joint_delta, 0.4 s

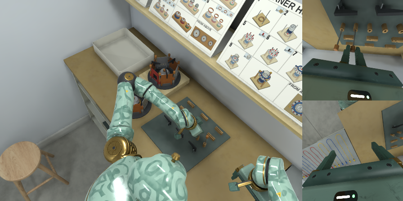R joints 133 28 -94 105 -96 116 -142, 402 -89 323, 0 0 -100, 0 100 0, 110. L joints 120 65 -123 131 74 -71 92, 489 271 121, 55 -4 -83, 8 100 0, 17. Torso joints 303. Base. Camera 21 -150 1169, 25 53 -81, 90 -45 -1

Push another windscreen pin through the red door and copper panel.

R500500500501500500500500 L510501504502516493497484 B500500500
